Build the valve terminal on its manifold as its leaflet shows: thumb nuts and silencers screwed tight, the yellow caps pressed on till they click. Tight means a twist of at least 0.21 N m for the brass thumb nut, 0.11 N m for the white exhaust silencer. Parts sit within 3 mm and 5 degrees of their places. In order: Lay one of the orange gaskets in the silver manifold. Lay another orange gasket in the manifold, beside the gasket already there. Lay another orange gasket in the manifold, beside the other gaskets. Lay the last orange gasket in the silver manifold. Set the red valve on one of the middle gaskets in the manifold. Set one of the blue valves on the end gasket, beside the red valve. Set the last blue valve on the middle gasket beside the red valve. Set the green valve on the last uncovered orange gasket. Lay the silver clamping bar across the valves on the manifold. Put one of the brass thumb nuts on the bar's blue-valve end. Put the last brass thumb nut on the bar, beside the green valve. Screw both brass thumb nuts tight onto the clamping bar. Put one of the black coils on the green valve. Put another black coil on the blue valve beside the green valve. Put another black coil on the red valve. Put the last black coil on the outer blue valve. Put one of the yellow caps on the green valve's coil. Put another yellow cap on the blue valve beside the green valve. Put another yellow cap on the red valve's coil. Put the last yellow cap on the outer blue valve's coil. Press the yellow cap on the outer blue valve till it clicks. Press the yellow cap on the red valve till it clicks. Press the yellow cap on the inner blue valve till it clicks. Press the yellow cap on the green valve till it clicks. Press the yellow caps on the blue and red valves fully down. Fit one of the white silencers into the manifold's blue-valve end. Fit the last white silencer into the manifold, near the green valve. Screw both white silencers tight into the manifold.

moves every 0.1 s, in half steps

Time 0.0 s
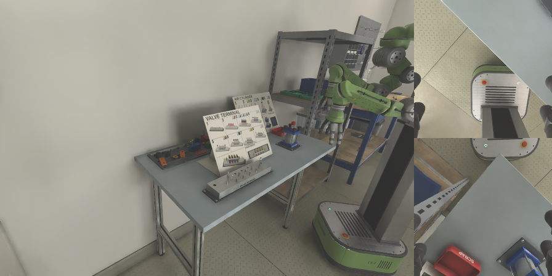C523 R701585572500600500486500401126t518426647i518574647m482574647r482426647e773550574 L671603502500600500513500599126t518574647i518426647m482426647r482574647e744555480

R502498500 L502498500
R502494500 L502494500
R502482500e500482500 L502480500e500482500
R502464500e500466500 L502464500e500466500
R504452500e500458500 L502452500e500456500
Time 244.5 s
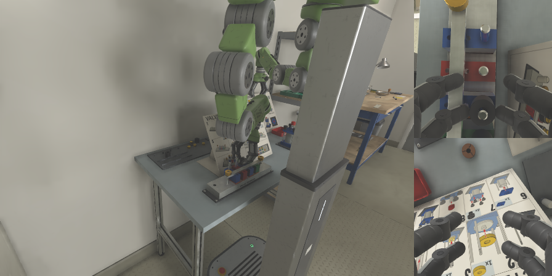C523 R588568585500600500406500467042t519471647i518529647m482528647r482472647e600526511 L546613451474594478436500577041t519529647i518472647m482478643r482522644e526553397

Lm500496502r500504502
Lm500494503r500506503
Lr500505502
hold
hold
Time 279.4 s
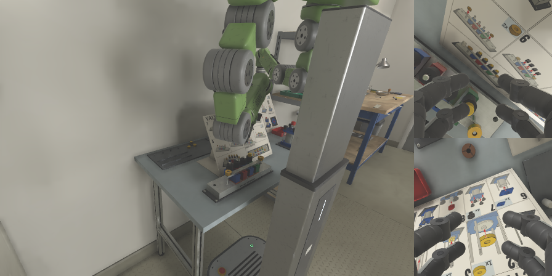C523 R588568585500600500406500467042t519471647i518529647m482528647r482472647e600526511 L545590468480597516517488598029t519523647i518477647m482478646r482523647e524553392

L444398539527460517500
L440400544524458515500
L435406550524456512500
L427418556520454507500
L418430564517454501500
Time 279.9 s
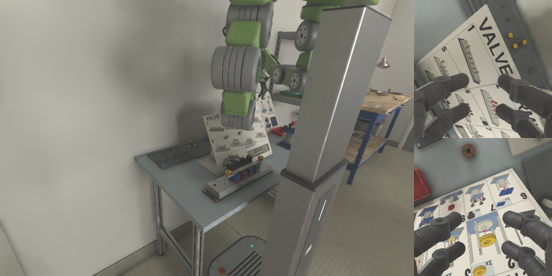C523 R588568585500600500406500467042t519471647i518529647m482528647r482472647e600526511 L527565482464590523479468592029t519523647i518477647m482478646r482523647e529545400

L411450572513456497500e522480576
Re500500500 L407472576509458495500e510480584
L406502578507462495500e498494587
L407532573504468493500
L415562564496474489500
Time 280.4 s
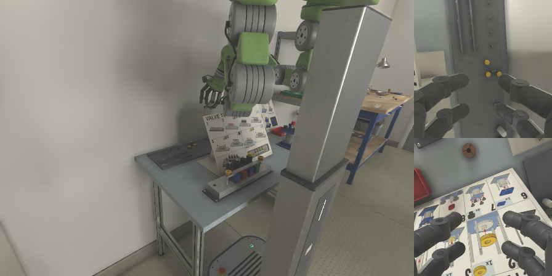C523 R588568585500600500406500467042t519471647i518529647m482528647r482472647e600526511 L504564501462591515449466579029t519523647i518477647m482478646r482523647e531543423

L425582555490482487500
L436598543486490486500
L445606535484494484500
L453612528481498482500
L455616525480500480500
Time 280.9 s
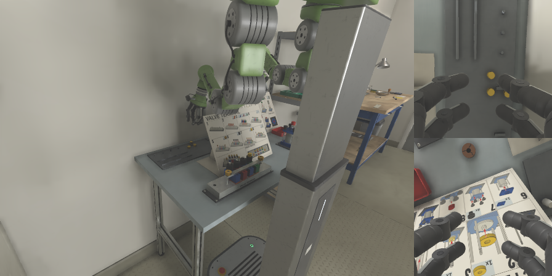C523 R588568585500600500406500467042t519471647i518529647m482528647r482472647e600526511 L486595513478597493436491577029t519523647i518477647m482478646r482523647e522546442

L459614523484500484500
L461610522492500491500
L469592516
L478568510503500500500
L489536504
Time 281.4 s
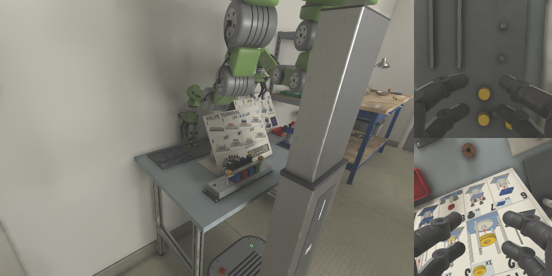C523 R587568585500600500406500467042t519471647i518529647m482528647r482472647e600526511 L478618518484598485436501577029t519523647i518477647m482478646r482523647e514547455

hold
L500500497
hold
L500504497
L498522499
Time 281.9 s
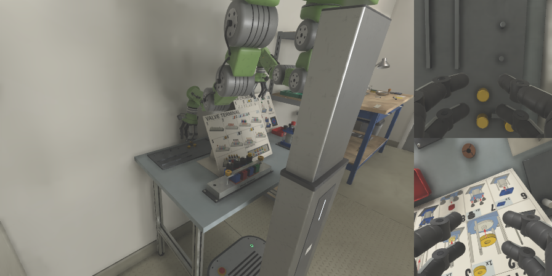C523 R588568585500600500406500467042t519471647i518529647m482528647r482472647e600526511 L478621519484598487436500577029t519523647i518477647m482478646r482523647e514547455

L498540499
L498546496
L500542497
L500532497
L500522497
